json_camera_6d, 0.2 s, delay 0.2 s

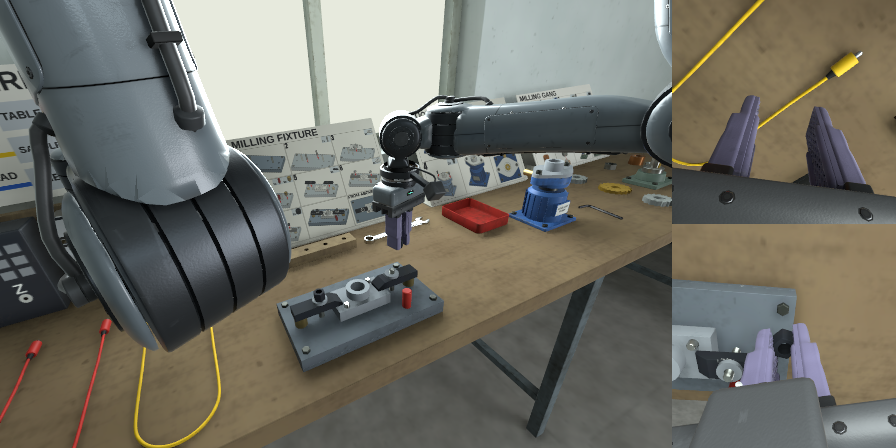R 125 32 626, 8 89 46, 76 -35 55, 16. L -280 89 537, 8 89 45, 44 -44 78, 40. Base. Camera 414, -7 -89 -46
{"right": {"position": [0.125, 0.032, 0.626], "rotation": [-0.643, -0.305, 0.703, 0.762, -0.347, 0.547], "gripper": 0.016}, "left": {"position": [-0.280, 0.089, 0.537], "rotation": [-0.895, -0.138, 0.424, 0.439, -0.439, 0.784], "gripper": 0.040}, "base": [0.000, 0.000, 0.000]}

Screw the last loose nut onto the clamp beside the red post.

{"right": {"position": [0.103, 0.057, 0.567], "rotation": [-0.804, -0.215, 0.555, 0.590, -0.404, 0.699], "gripper": 0.000}, "left": {"position": [-0.280, 0.088, 0.537], "rotation": [-0.895, -0.139, 0.423, 0.439, -0.440, 0.784], "gripper": 0.040}, "base": [0.000, 0.000, 0.000]}
